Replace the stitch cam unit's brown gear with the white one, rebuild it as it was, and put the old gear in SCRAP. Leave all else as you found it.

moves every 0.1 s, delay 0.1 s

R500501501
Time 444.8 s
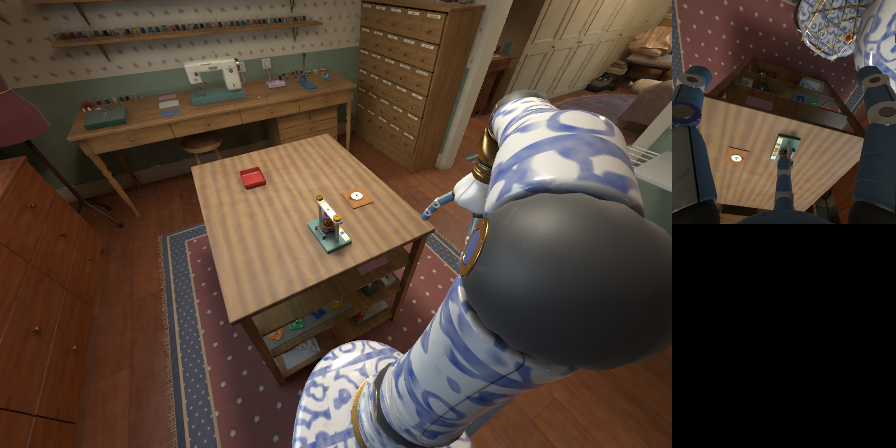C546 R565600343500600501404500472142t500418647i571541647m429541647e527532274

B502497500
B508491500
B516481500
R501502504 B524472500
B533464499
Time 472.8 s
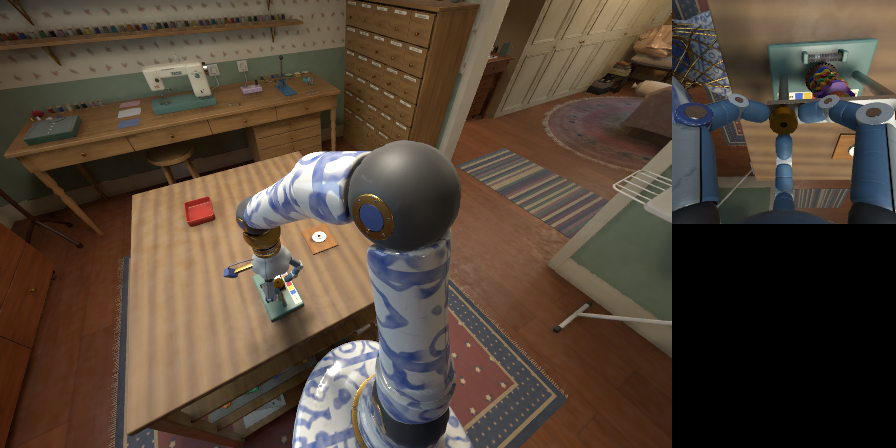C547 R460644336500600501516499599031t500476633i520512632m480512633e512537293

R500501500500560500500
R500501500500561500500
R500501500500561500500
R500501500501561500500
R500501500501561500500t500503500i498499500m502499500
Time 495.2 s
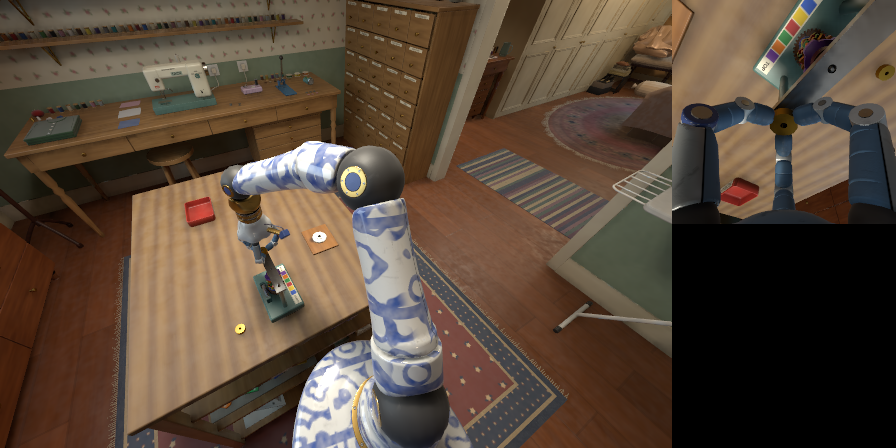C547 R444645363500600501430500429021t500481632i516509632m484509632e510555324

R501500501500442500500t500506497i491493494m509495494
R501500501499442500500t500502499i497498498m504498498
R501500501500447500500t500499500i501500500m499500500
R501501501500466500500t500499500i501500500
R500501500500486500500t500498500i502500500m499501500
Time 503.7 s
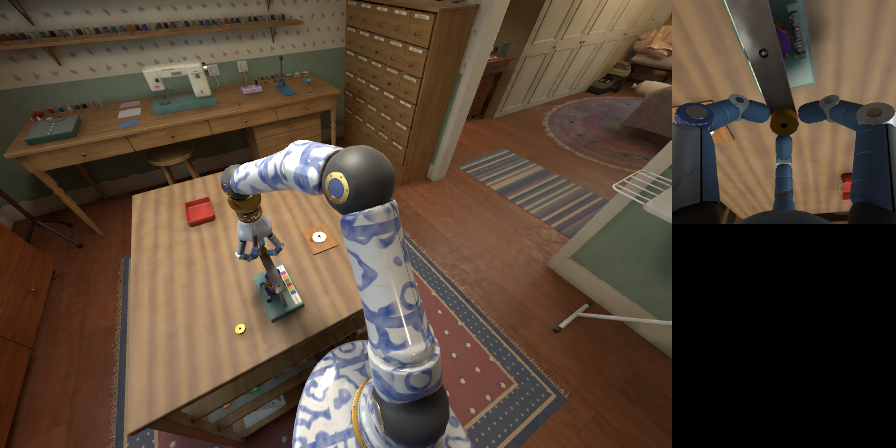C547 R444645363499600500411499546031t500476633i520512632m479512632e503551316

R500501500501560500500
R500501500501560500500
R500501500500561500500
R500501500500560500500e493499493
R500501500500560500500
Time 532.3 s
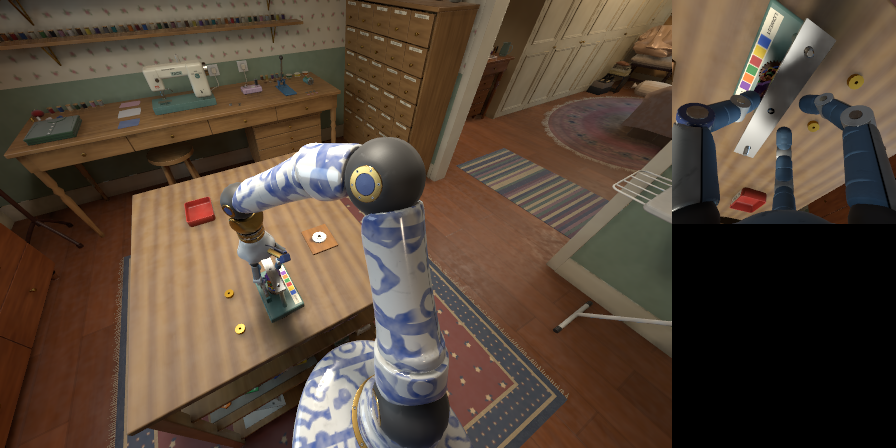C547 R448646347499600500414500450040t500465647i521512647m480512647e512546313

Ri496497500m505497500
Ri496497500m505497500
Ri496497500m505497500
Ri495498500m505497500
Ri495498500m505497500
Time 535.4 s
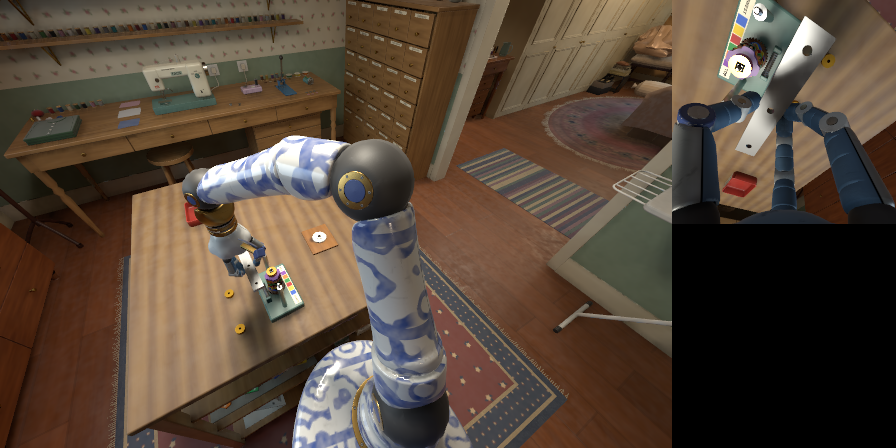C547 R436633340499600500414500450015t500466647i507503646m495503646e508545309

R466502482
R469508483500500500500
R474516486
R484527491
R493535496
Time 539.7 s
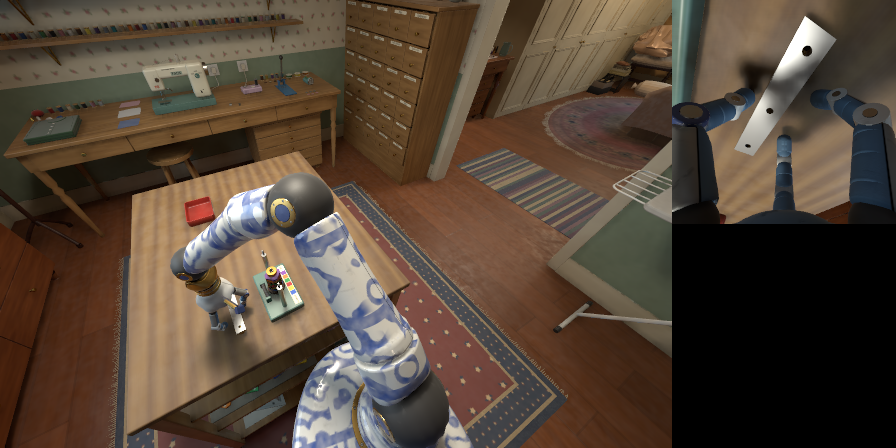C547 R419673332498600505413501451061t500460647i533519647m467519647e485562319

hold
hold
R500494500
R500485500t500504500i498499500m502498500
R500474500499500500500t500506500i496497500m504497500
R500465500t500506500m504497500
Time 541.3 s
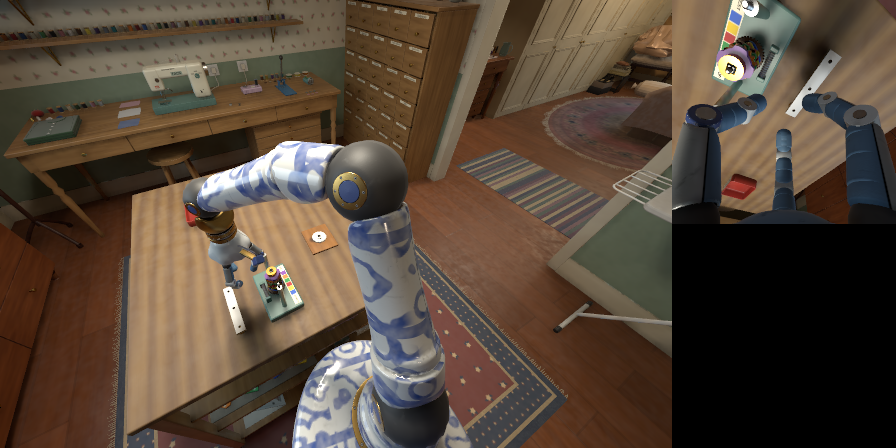C547 R439637342499600501413500450042t500471647i525515647m475514646e508545310

R528502514499500499500
R519501510
R509501506
hold
R500501500500500500500
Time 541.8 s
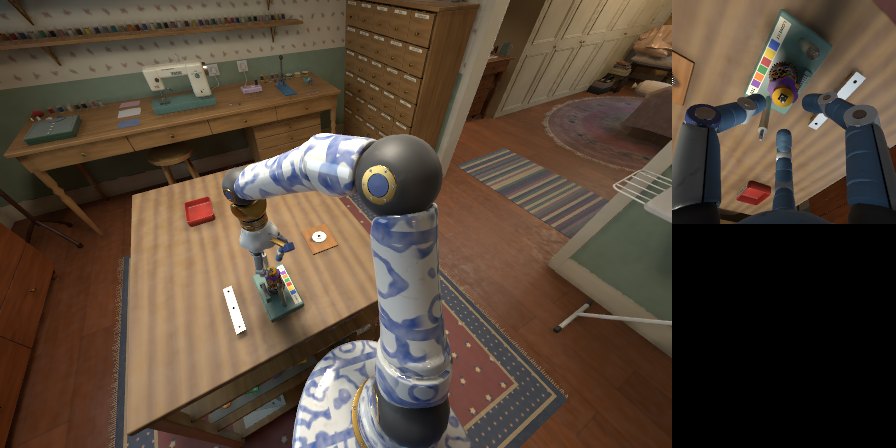C547 R452638349500600500413500450042t500471647i525515647m475514646e515543309

hold
hold
R500506500
R500512500
R500518500
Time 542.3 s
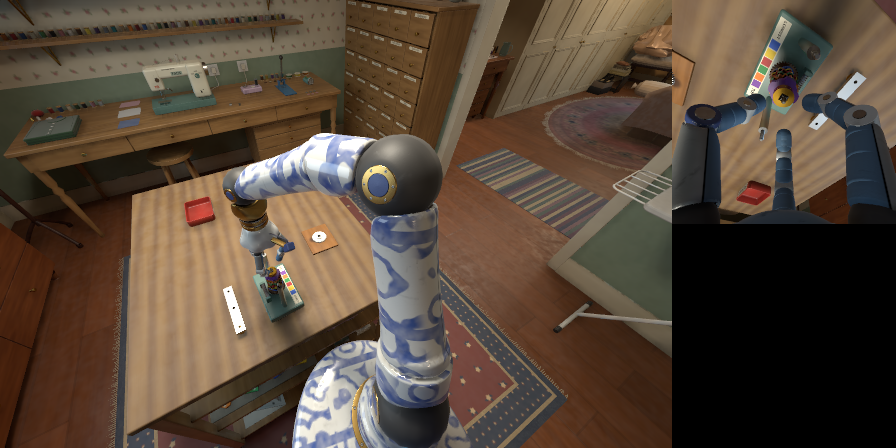C547 R452639349500600500413500450042t500471647i525515647m475514646e515544310

R500522500
R500520500
R500515500
R500508500
hold
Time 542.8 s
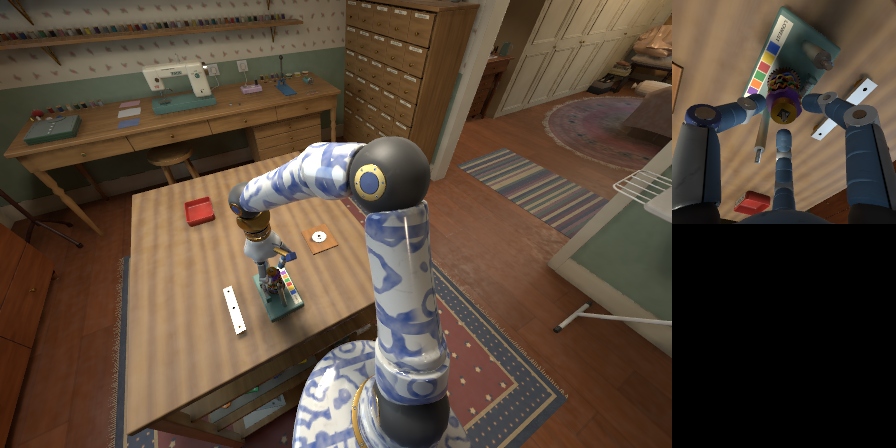C547 R452647349500600500413500450042t500471647i525515647m475514646e514546313

hold
Rt500503500i498498500m502499500
Rt500505500i496497500m504498500
Rt500505500i496497500
Rt500505500i495498500m504498500
Rt500505500i495498500m504498500
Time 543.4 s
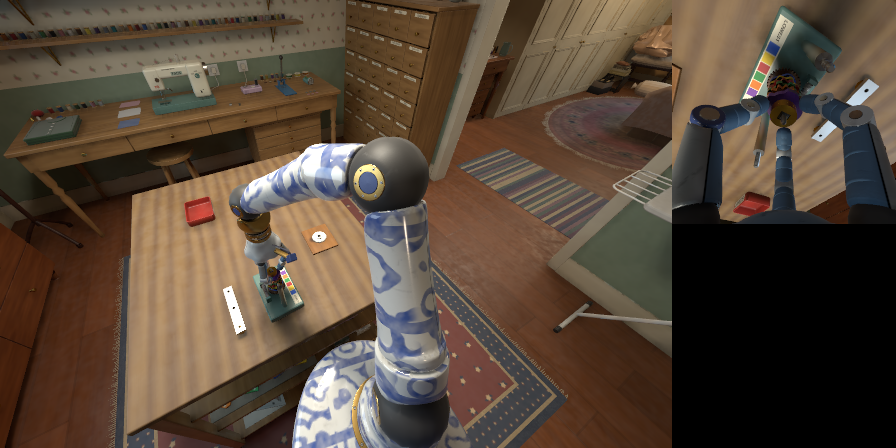C547 R452648349500600500413500450035t500475647i522513647m478513646e513546313

Rt500505500i495498500m504498500
Rt500505500i495497500m504498500
Rt500500499i498498500m504497500
Rt500502499m500499500
Rt500507497i493495496m506496497
Rt500513496i486492493m512494494
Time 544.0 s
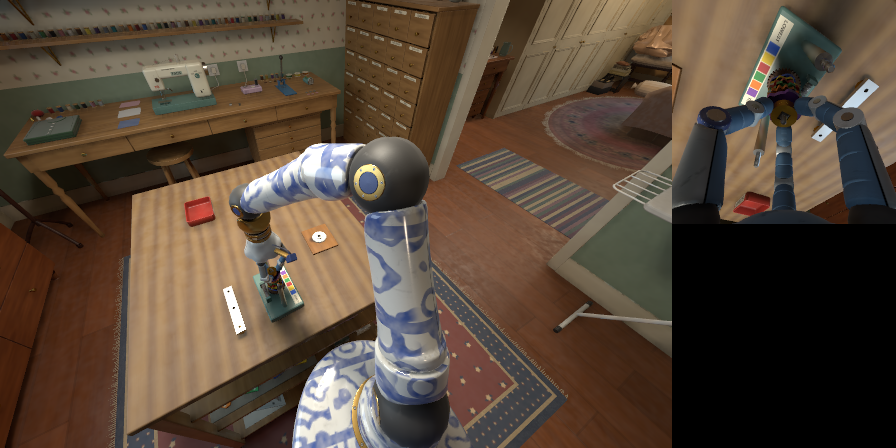C547 R452648349500600500413500450025t500479647i518510647m482510647e513546313

Rt500515493i482490490m516491491
hold
Rt500510496i489493494m510494495
hold
hold
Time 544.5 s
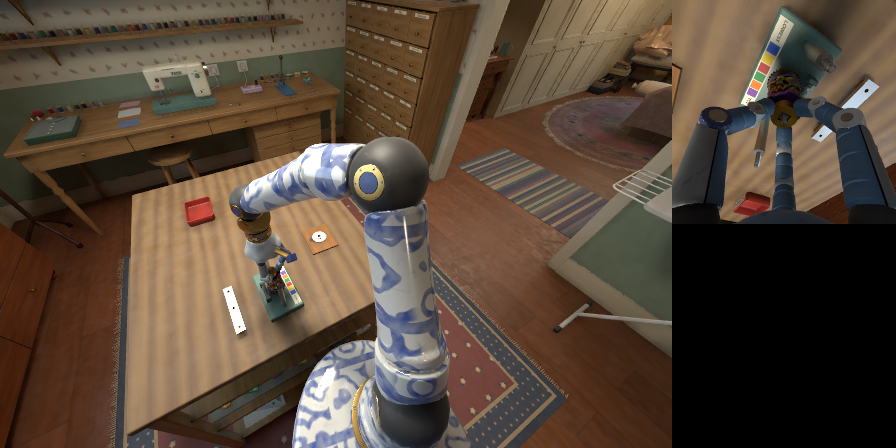C547 R452648349500600500413500450022t500481647i516510647m483510646e513546313

R500496500
R500490500
R500483499
R501477501
R508474506
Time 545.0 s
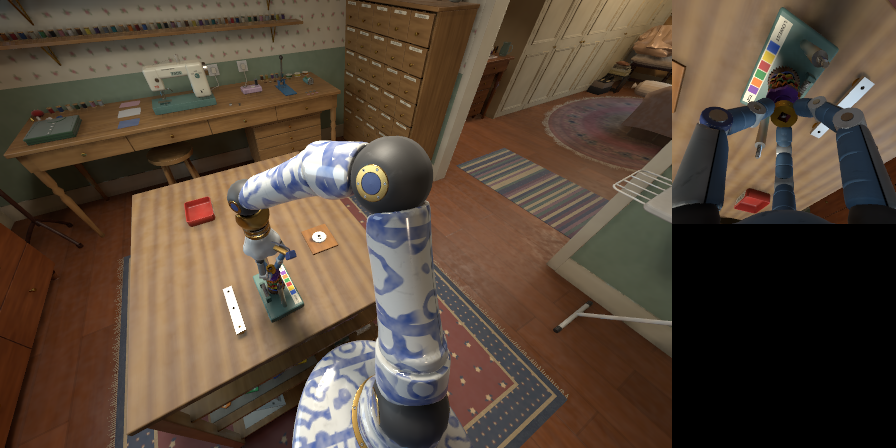C547 R452644349499600500413500450023t500481647i516510647m483510646e514545311

R517475512t500511495i488492493m511493494
R526485518t500512494i486491492m513492493
R533496523t500513494i485490492m514491492
R536504525t500514493i484490491m515491491
R535510525t500514494m515491492
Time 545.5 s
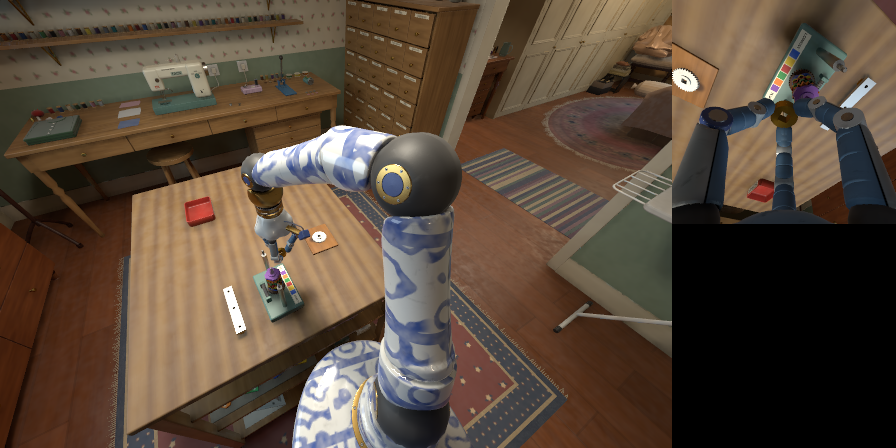C547 R464634358499600500413500450022t500481647i516510646m483510646e522542307

R531520522t500510496i489492494m510494495
R525531517
R517539512i488492494m511493495
R511542507t500512495i487491493m513492494
R505543503t500513494i485490492m514491492e502514521
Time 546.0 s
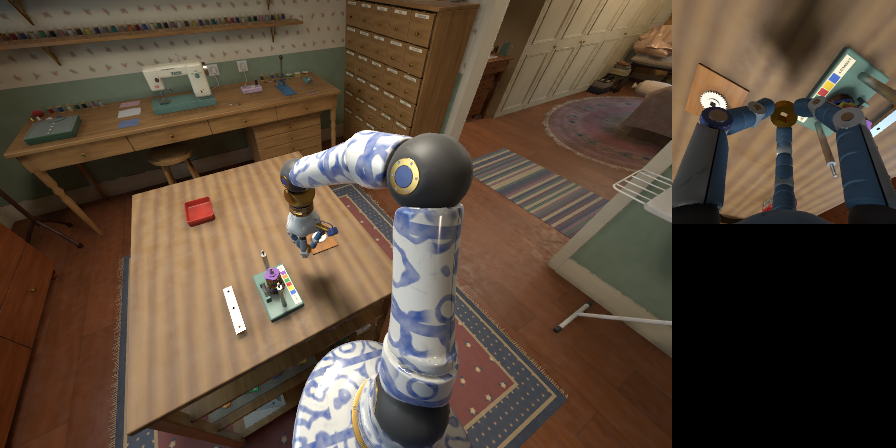C547 R477648367500600500413500450023t500481647i516510646m483510646e525547316

R502541501t500514493i484490491m515490491e500514520
R500536500
R500530499t500514494
R500522499
R500515500
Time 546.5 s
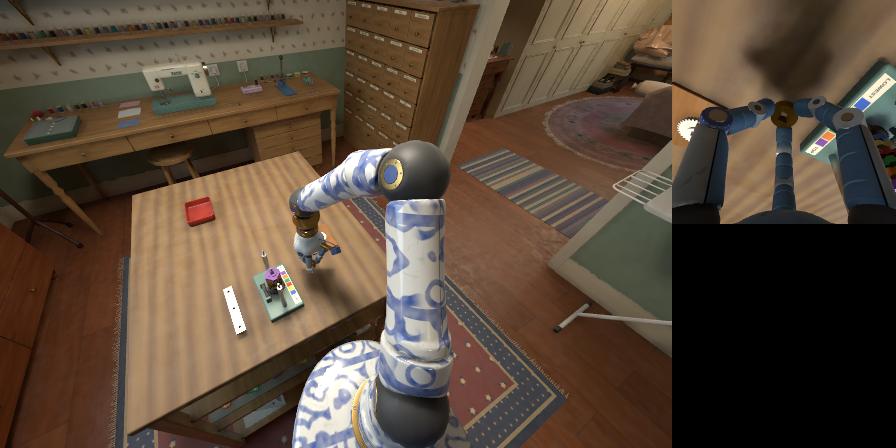C547 R478667367500600500413500450022t500481646i516510646m483510646e524554325

R500508500t500512495i487491493m513492494
Rt500510496i489492495m510494495
hold
hold
Ri489492494
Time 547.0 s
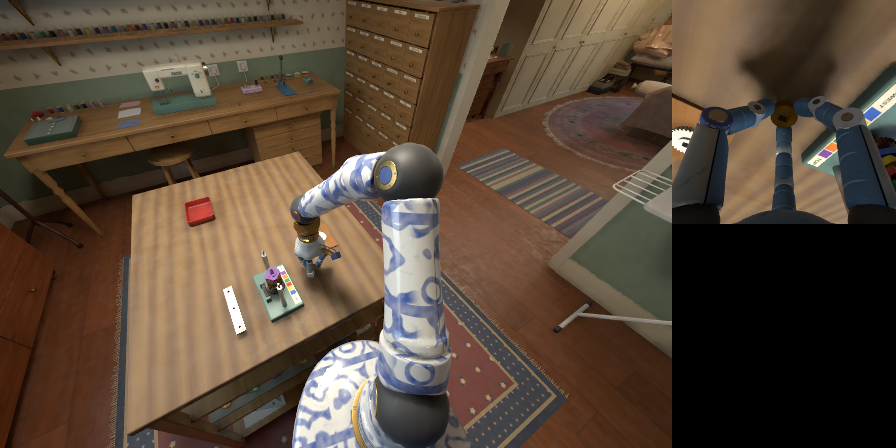C547 R478669367500600500413500450023t500481647i517510647m483510646e524555325

R500501500
R500506500
R501512500
R501514500
R500513500t500508497i491494496m508495496
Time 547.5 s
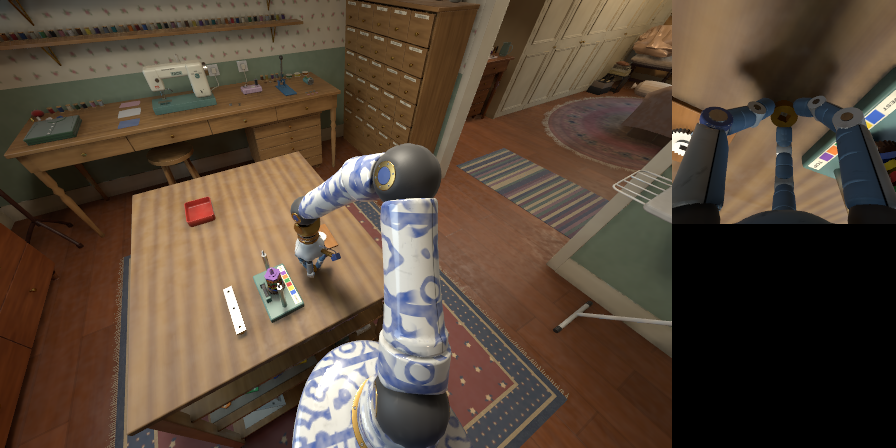C547 R478672367500600500413500450023t500481647i517510647m483510646e523556327

R500508500t500503499i497498499m503498499
Rt500499500i501500500m499500500
Rt500499500i501501500m499501500
Rt500498500i501501500m498501500
Rt500498500i502501500m498501500
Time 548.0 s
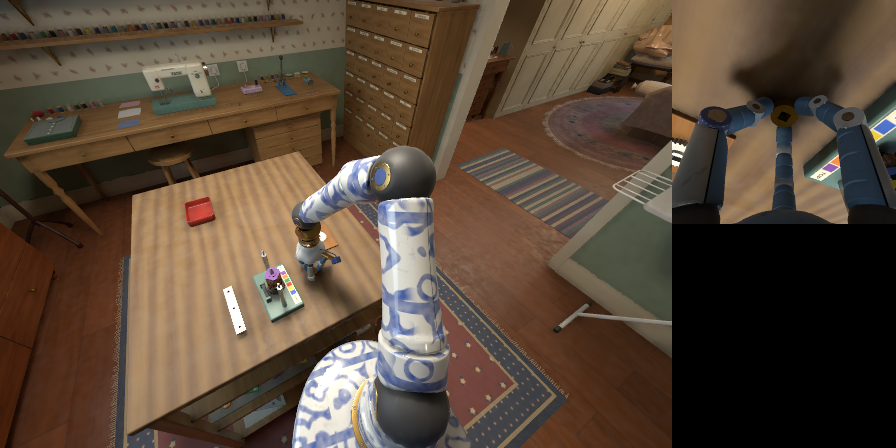C547 R478675367500600500413500450026t500479647i518511647m482511647e523557328

Rt500494500i505503500m495503500
Rt500493499i507503499m494503500
Ri505503499
hold
Rt500499500
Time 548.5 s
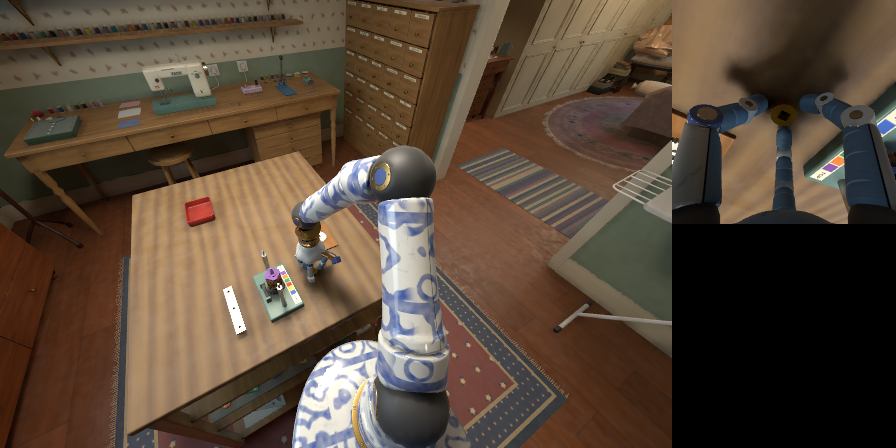C547 R478675367500600500413500450039t500472647i524514647m476514647e523557328

hold
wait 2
R500494500
R500486500t500497500i503501500m497502500
R500475500t500493500i506503500m494504500
R500465500
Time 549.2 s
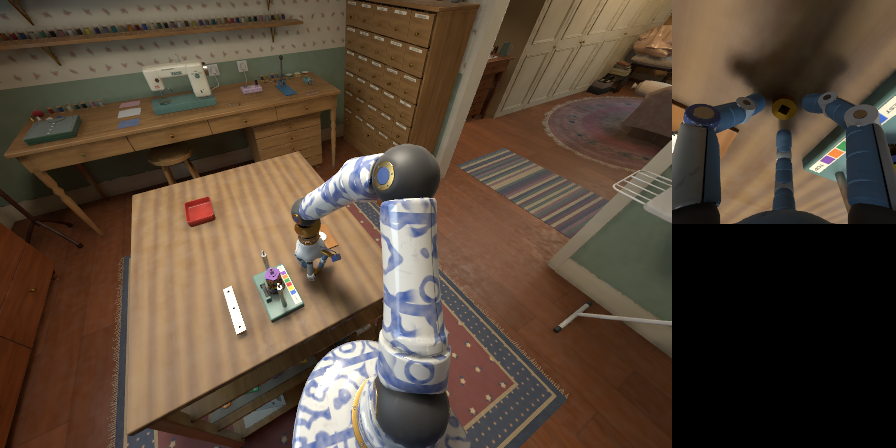C547 R478671367500600501413500450044t500469647i526515646m474515647e523556327

R500457500
R499452500m498501500
R496451498
R492453494
R482461487
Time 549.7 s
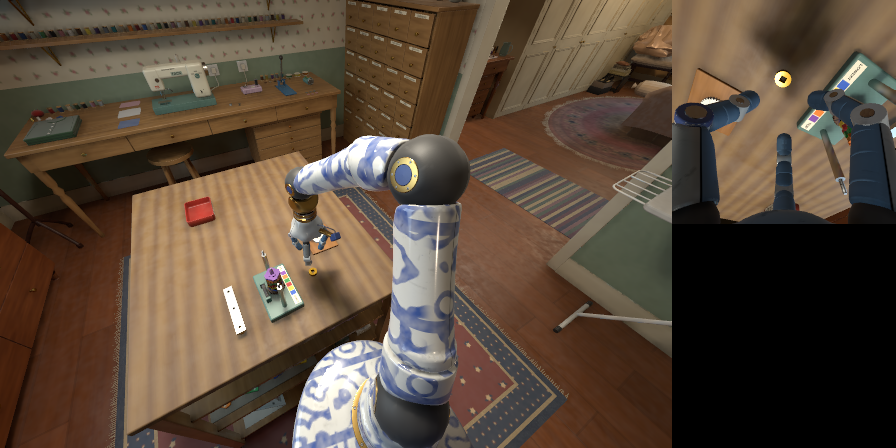C547 R477647367500600501413500450055t500464647i531518646m469518647e526546315

R471471480
R462485474
R461496473
R463501474
R468503478
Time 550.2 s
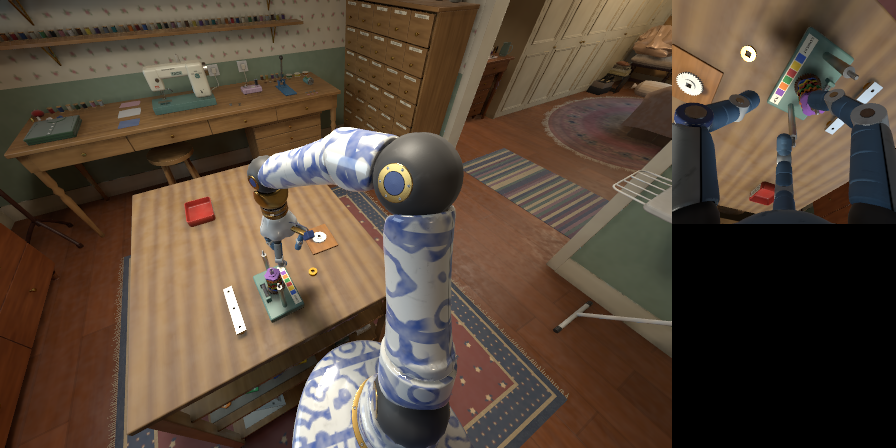C547 R461636355500600501413500450055t500464647i531518646m469518647e520542308

R477505484
R487507491
R494505496
hold
R500501500
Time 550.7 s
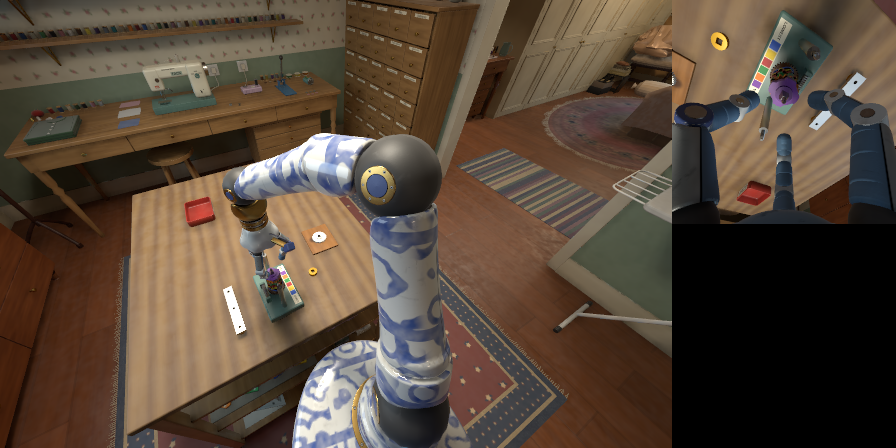C547 R452638349500600500413500450055t500464647i531518646m469518647e515543309

hold
hold
hold
R500509500
R500519500
R500531500
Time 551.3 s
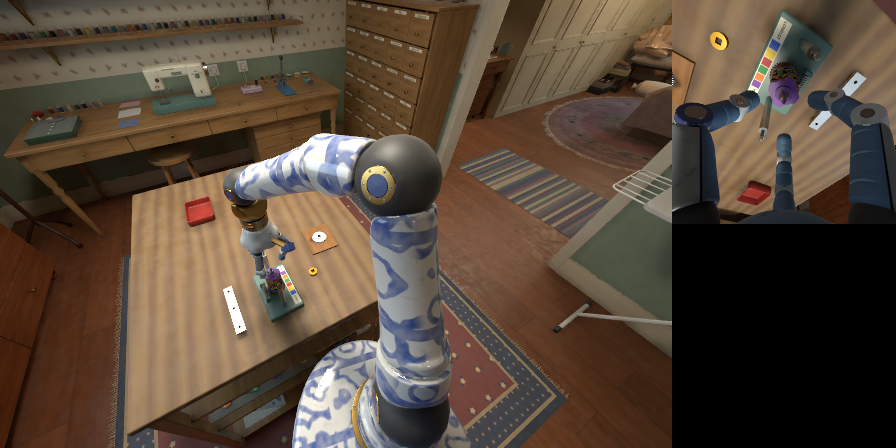C547 R452639349500600500413500450055t500464647i531518646m469518647e515543309

R500540500
R499544500
R499544500
R500535500e494513515
R500524500
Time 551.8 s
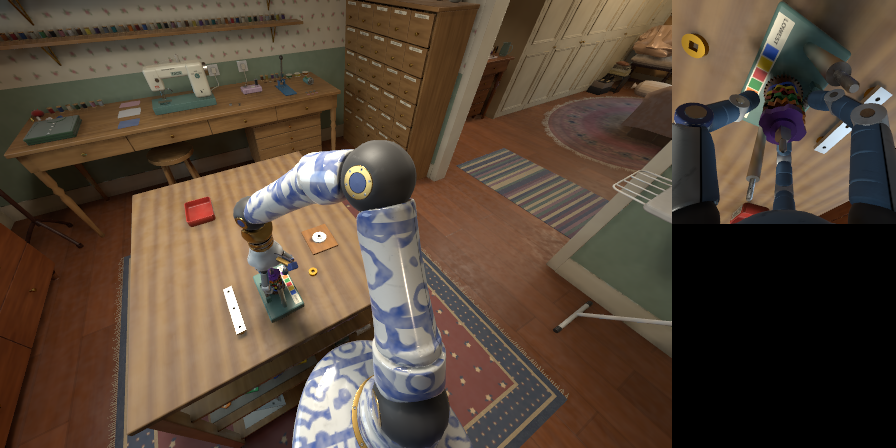C547 R451658349500600500413500450056t500464647i531518646m469518647e511550318

R500512500
R500505500
hold
Rt500503500i498499500m502498500
Rt500505500i496498500m504497500
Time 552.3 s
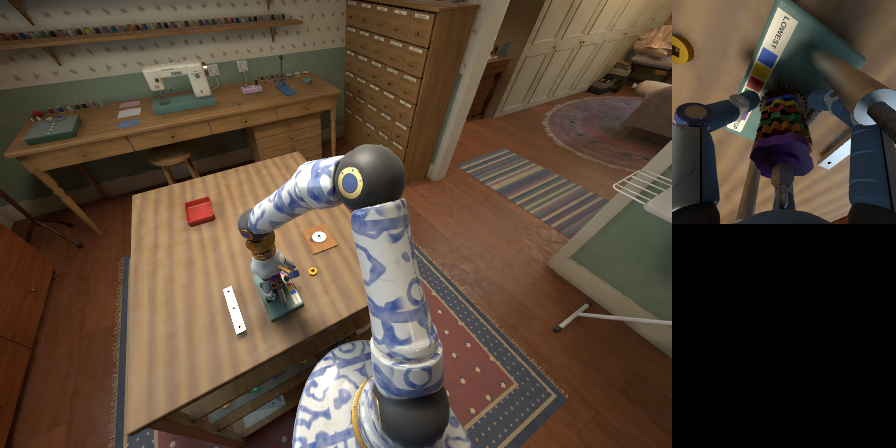C547 R451665349500600500413500450055t500464647i531518646m469518647e509553321

hold
Rt500505500i496498500m504498500
Rt500505500i496498500m504498500
Rt500505500i496498500m504498500
Rt500499500i496498500m504498500
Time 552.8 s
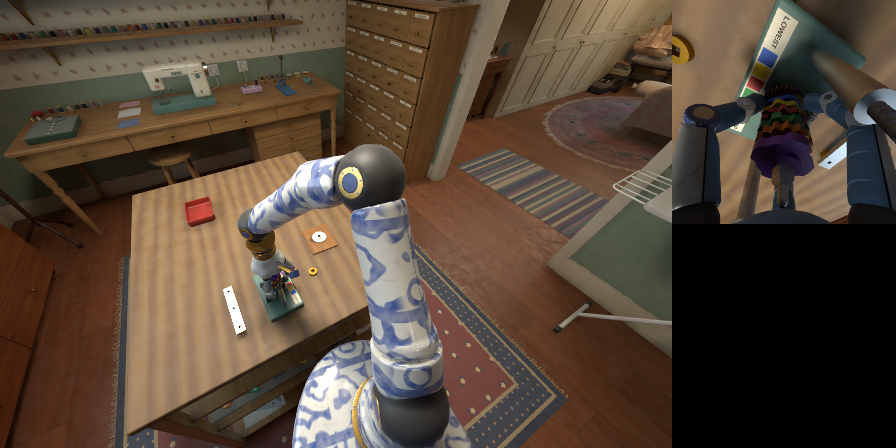C547 R451665349500600500413500450043t500471647i525515646m474515647e509553321

Rt500499500i496498500m504498500
Ri496498500m504498500
Ri501500500m504497500
Rt500504499i497498499m504498499
Rt500510497i489494495m511494495
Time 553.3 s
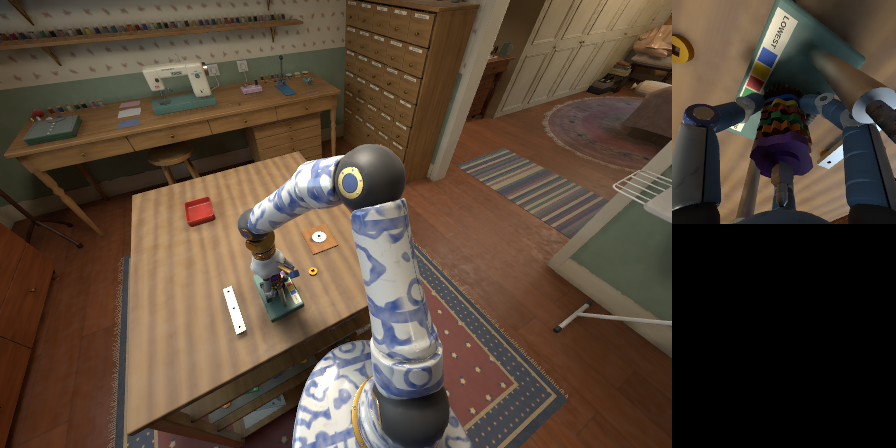C547 R451665349499600500413500450039t500469647i523513647m478512647e509553321

Rt500513495i485491493m514492493
Rt500512496i486492494
Rt500511496m512493494
hold
Ri487491494
hold
Rt500512496m513492494
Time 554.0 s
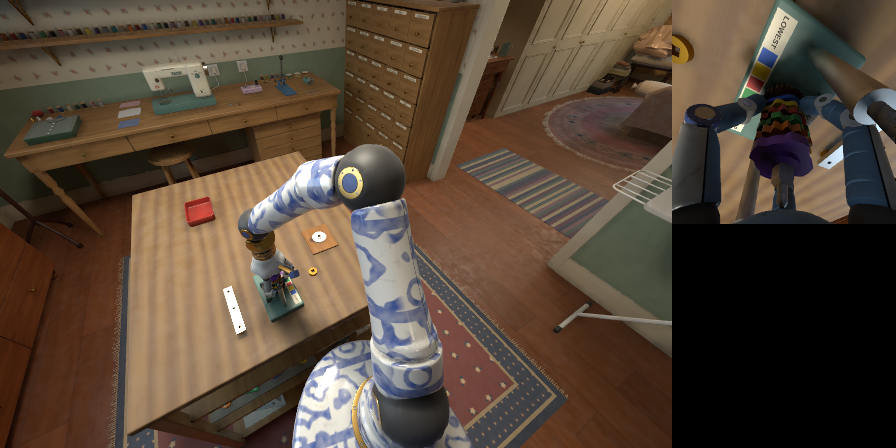C547 R451665349500600500413500450035t500471646i521513646m480512646e509553321

R500500500i486490494
R500497500i486490493
R500493500t500513495i485490493m514491493
R500488500
R500484500
R500479500t500514495i484489492m515491492
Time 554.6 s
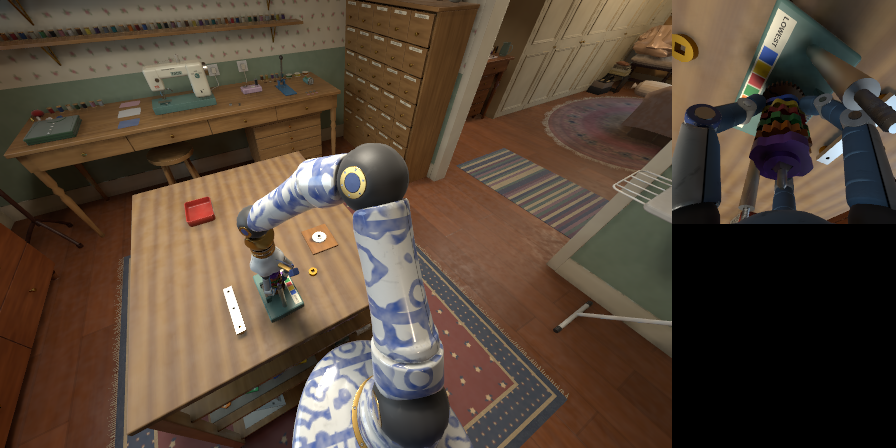C547 R451662349500600500413500450035t500471646i521513646m480512646e510551320

R500476500t500515494i483488491m517490491
R501476500i482488491m517489491
R500476500
R500476500
R500475500
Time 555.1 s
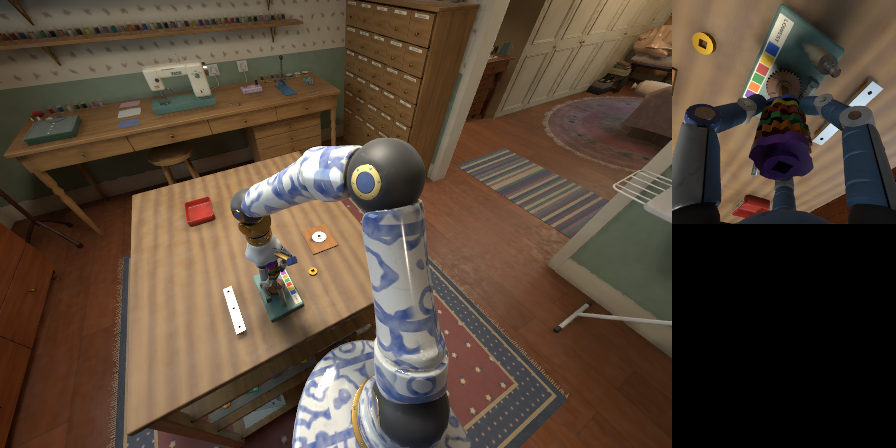C547 R451649349499600501413500450035t500471646i521513646m480512646e513547314

R501475500
R504476503
R513484510
R523492516
R529498520
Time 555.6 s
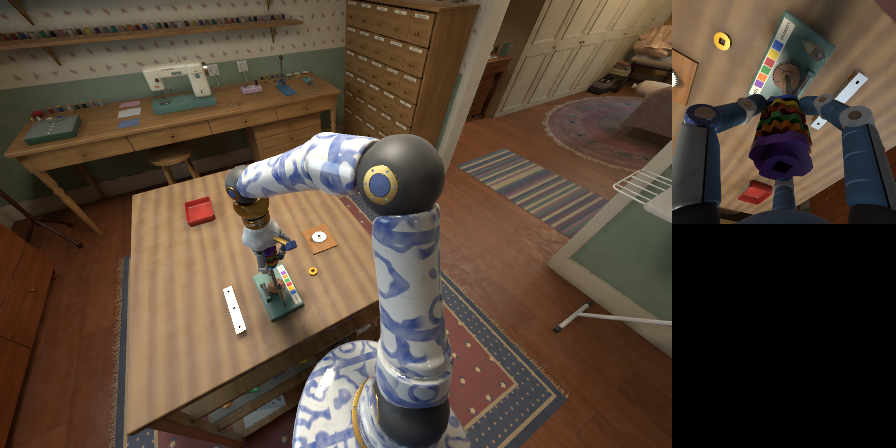C547 R454637351499600501413500450035t500471646i521513646m480512646e516543309

R531500521
R530501521
R530502521
R530506520
R527511518t500516494i483487491m516489492
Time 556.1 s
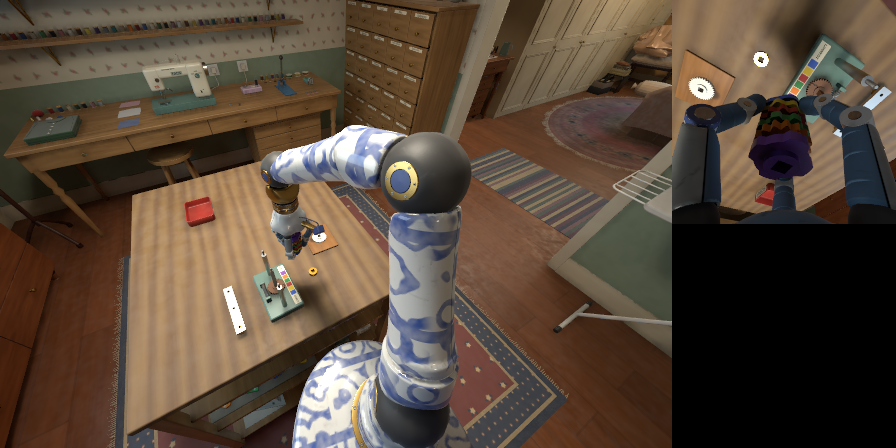C547 R471636363499600500413500450035t500471646i521513646m480512646e524543309

R518521512
R509530507e505509515
R503533502
R501531500
R500526499
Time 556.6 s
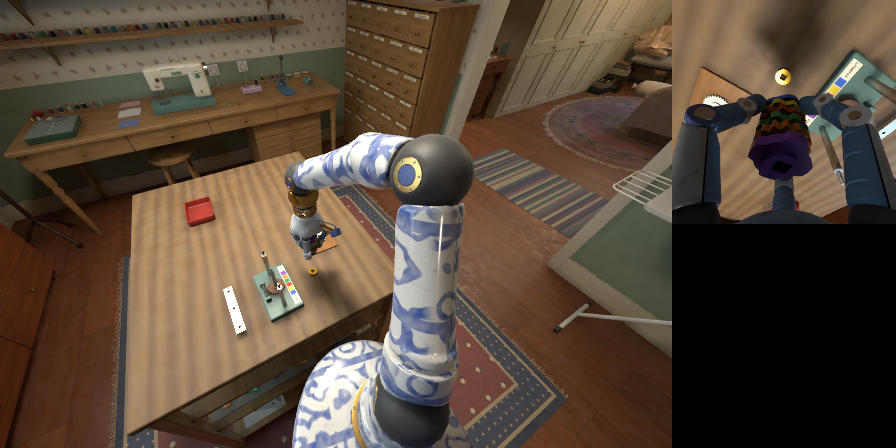C547 R478649367500600500413500450035t500471646i521512646m480512646e526547316

R500521500
R500515500
R500511500
hold
hold
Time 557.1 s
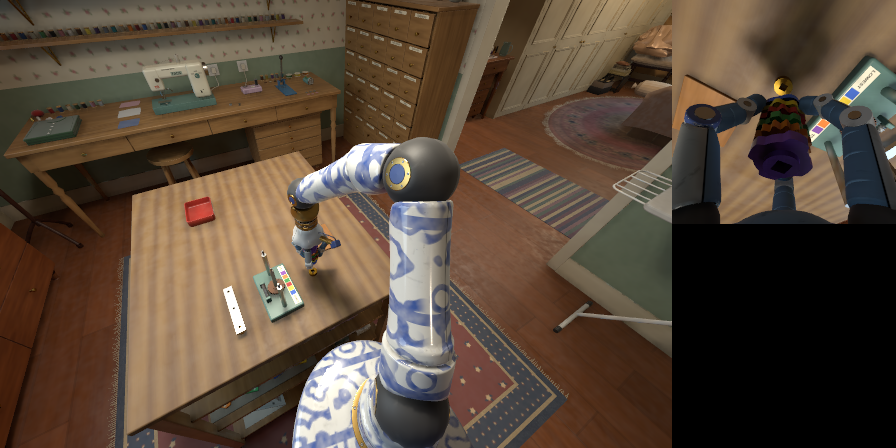C547 R478657367500600500413500450035t500471646i521512646m480512646e526550320

hold
R500505500
R500509500
R499515500
R499518499
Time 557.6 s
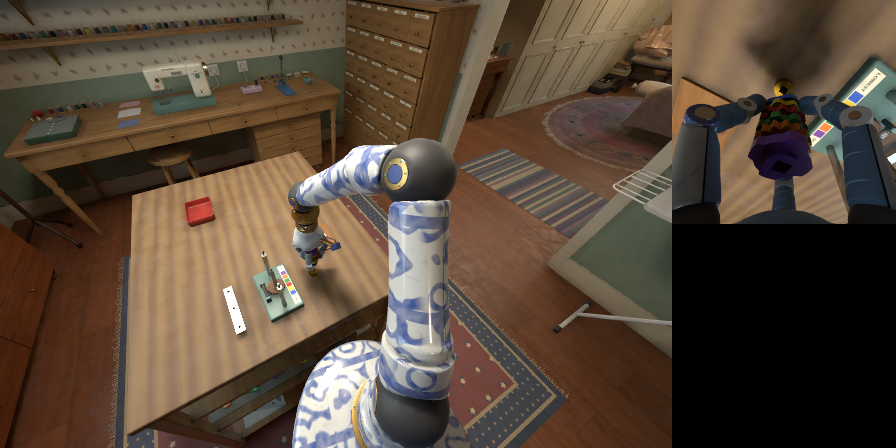C547 R478661368500600500413500450035t500471646i521512646m480512646e525551321

R499522499
R500523500
R500520500
R500516500
R500511500
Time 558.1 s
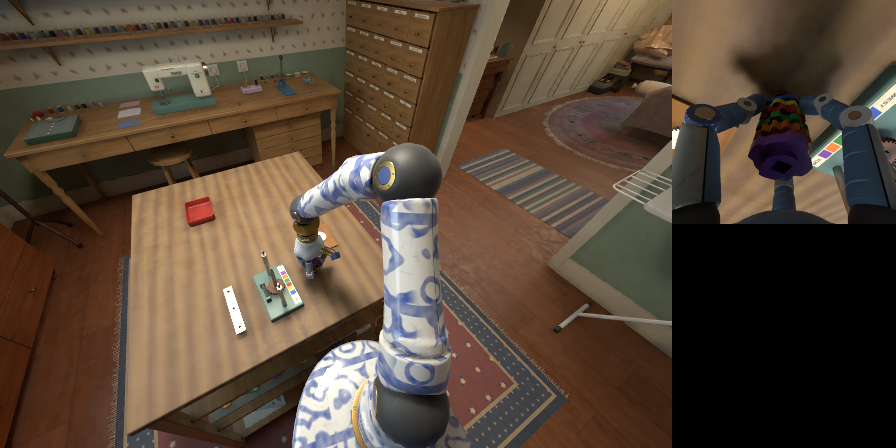C547 R477671367500600500413500450035t500471646i521512646m480512646e523555326

R500509500t500512496i487489494m512492495
R500506500t500504498i496496498m504497498
Rt500499500i501500500m499500500
Rt500499500i501501500m499501500
Rt500499500i501501500m499501500
Rt500498500i502501500m498501500
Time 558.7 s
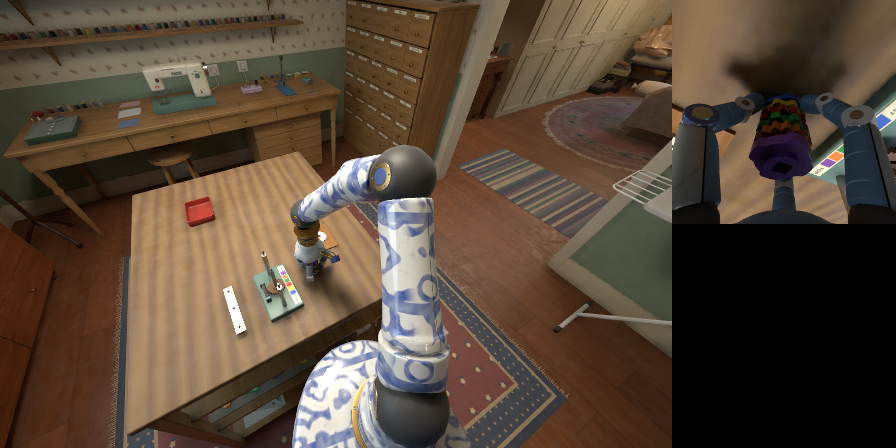C547 R477673367500600500413500450039t500469647i523514646m478513646e522556327

Rt500494500i506503500m494503500
Rt500493500i508504500m491505500
Rt500496500
Rt500499500
Rt500501500
hold
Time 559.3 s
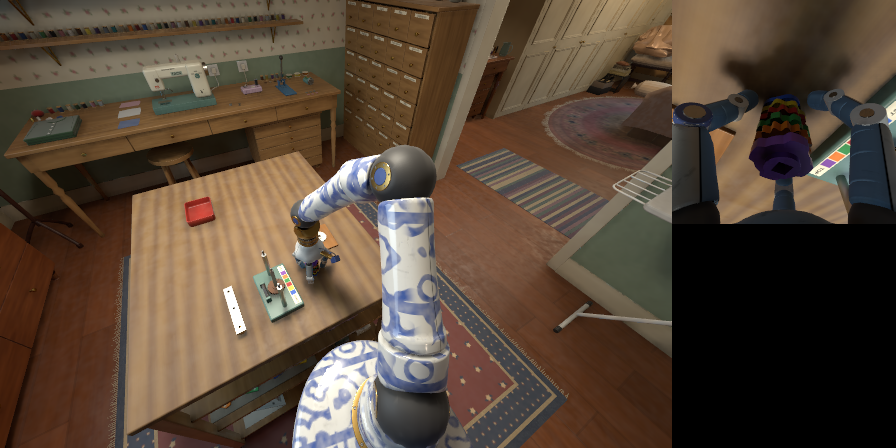C547 R477673367500600500413500450056t500463647i531518646m470518646e522556327

hold
R500494500
R500486500
R500475500
R500467500
R500459500
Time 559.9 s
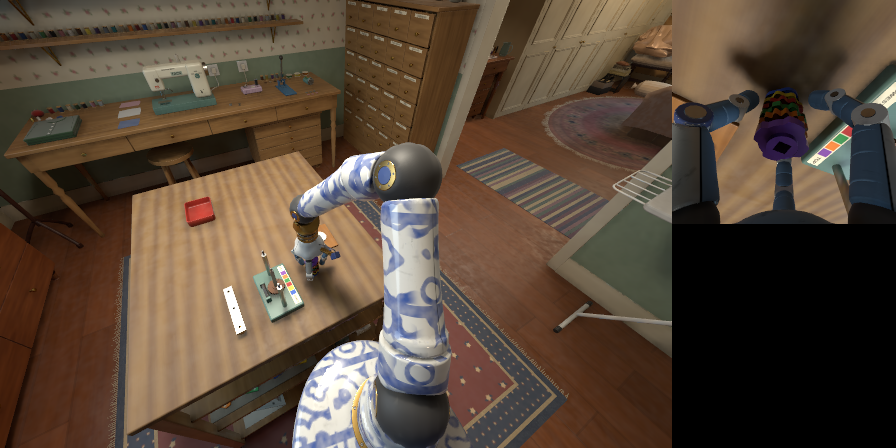C547 R477667367500600501413500450056t500464647i531518646m469518646e524554324

R499454499t500497500i502502500m497502500
R496452497
R492455494t500498500
R481463487
R471473480i501500500
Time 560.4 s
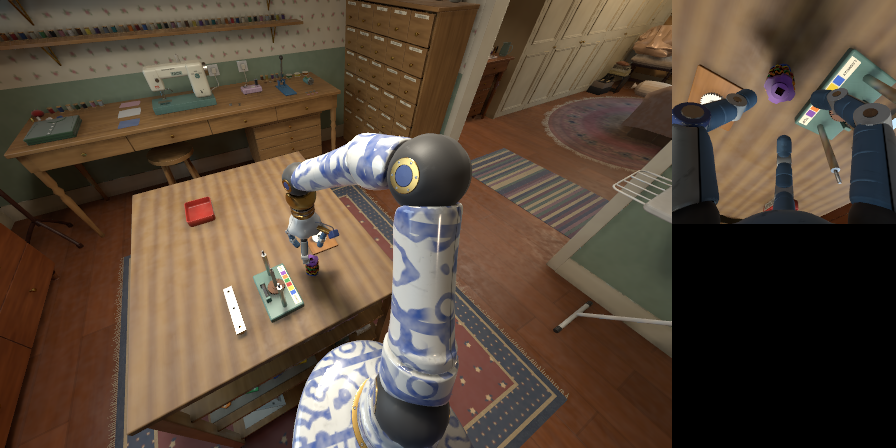C547 R476644366500600501413500450061t500461647i533520646m467520646e525545312

R464486474
R462495472
R464502475
R470504479
R479505485
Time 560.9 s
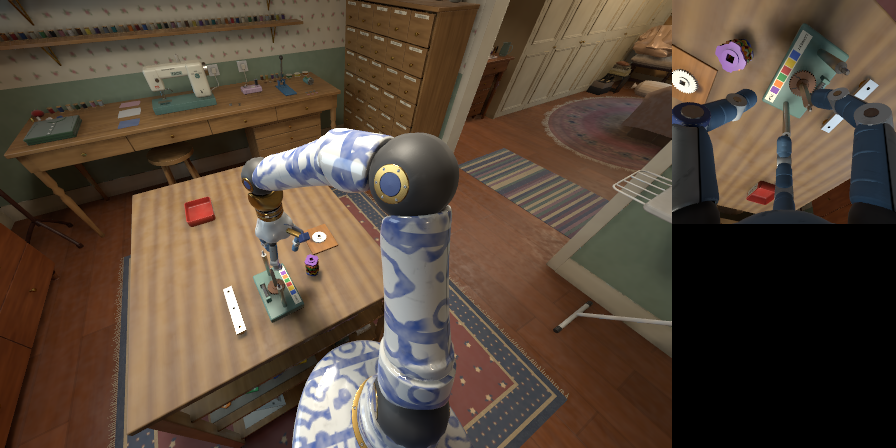C547 R458636354500600501413500450062t500461647i534519646m466520646e518542308

R487506490
R494505496
hold
hold
hold
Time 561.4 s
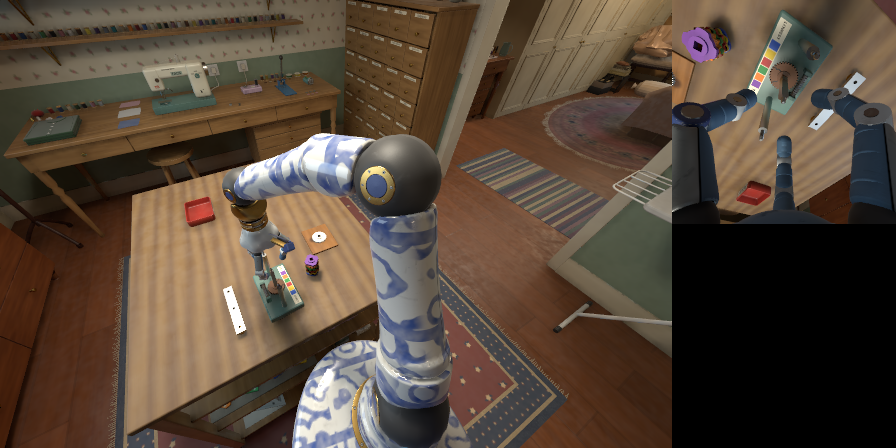C547 R452638349500600500413500450062t500461647i534519646m466520646e515543309

hold
R500507500
R500515500
R500525500e499507511
R500532500
R500537500
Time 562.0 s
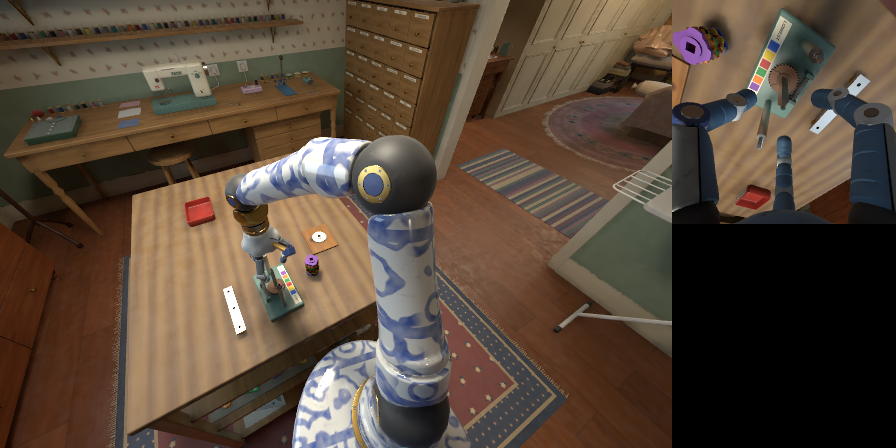C547 R452643349500600500413500450062t500461647i534519646m466520646e514545312

R500540500
R500539500
R500536500
R500528500
R500519500
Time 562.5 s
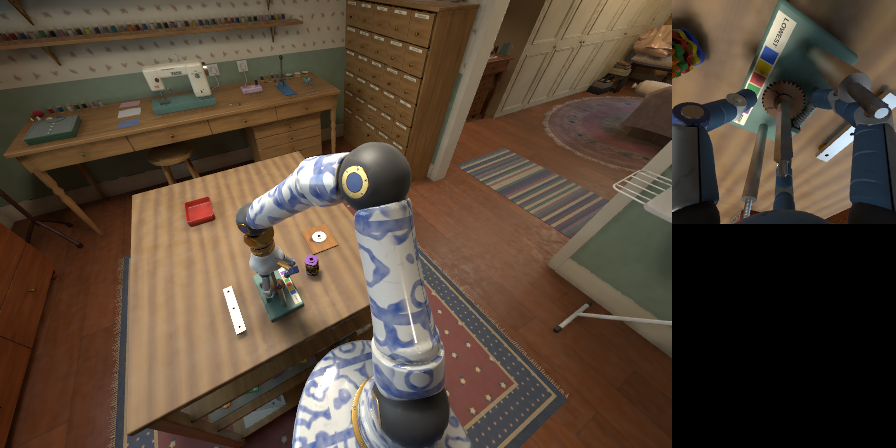C547 R452664349500600500413500450062t500461647i534519646m466520646e509553321

R500509500
hold
R500502500
Rt500503500i497500500m502499500
Rt500505500i496499500m504498500
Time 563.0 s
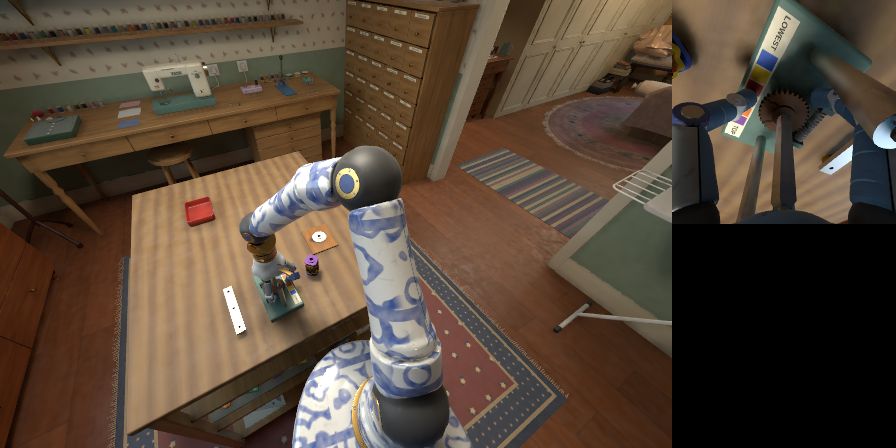C547 R451667349499600500413500450061t500462647i534519646m466519646e508554322

Rt500505500i496498500
Rt500505500i496498500m504498500
Rt500505500i496498500m504498500
Rt500501500i496499500m504498500
Rt500499500i500501500m504498500
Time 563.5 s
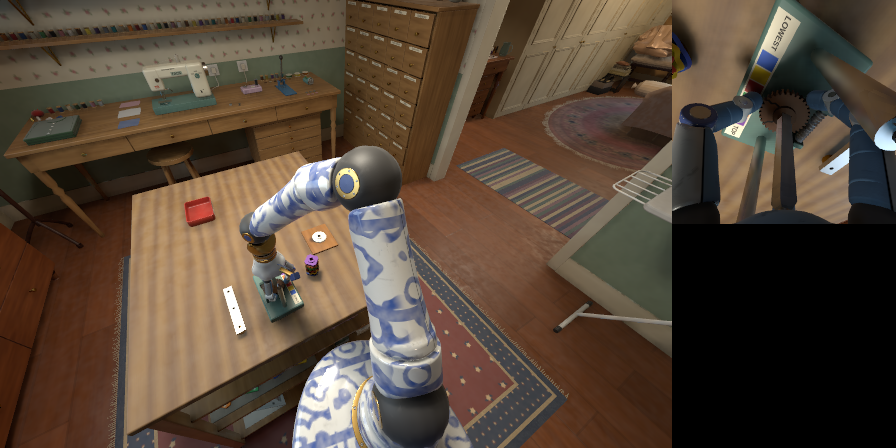C547 R452667349500600500413500450051t500467647i530516647m471516646e508554322

Ri500501500m504498500
Rt500504499i496498499m503499499
Rt500510497i489494497m509495497
Rt500515496i483491494m515492494
Rt500514495i482490493m516491493
hold
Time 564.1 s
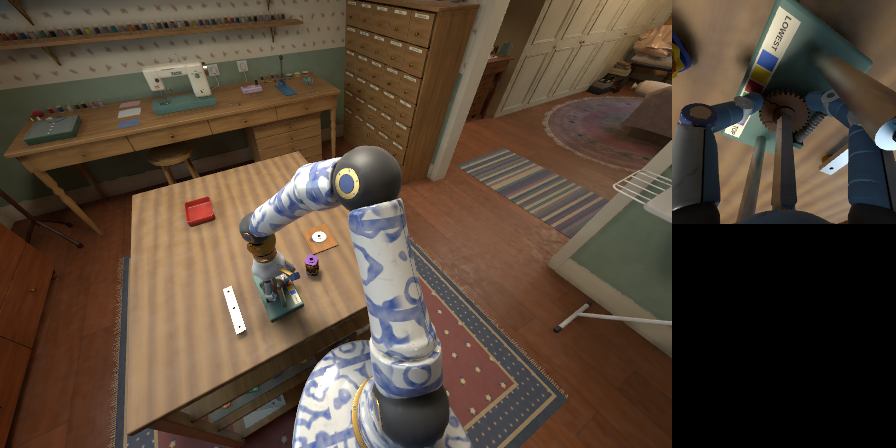C547 R451667349500600500413500450047t500469646i528516646m474515646e508554322

hold
R500495500t500513496
R500489500
R500483499
R500478500
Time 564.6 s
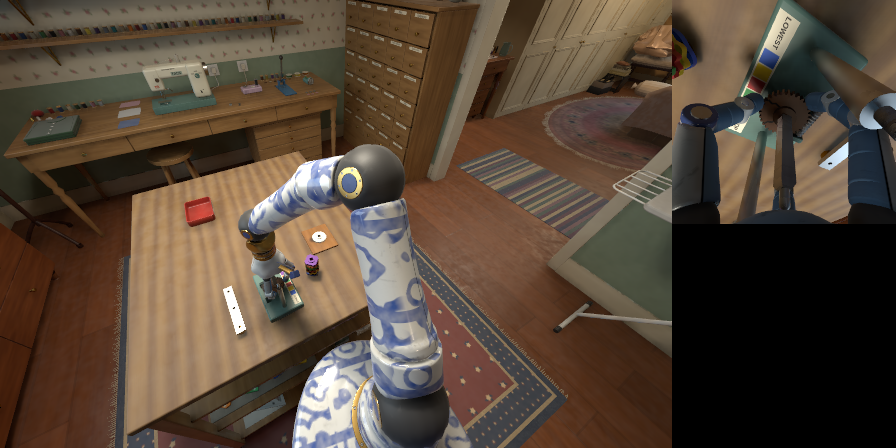C547 R452663349499600500413500450046t500469646i528516646m474515646e510552320

R500474500
R500473500
R500474500
R500474500
R500473500
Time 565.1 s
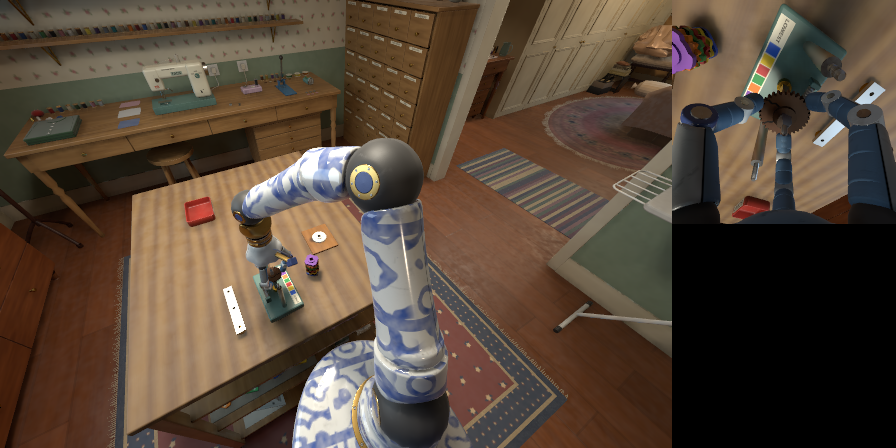C547 R452650349499600500413500450046t500469646i528516646m474515646e513547315

R500473500
R499472504
R499473511
R499483525
R498494538
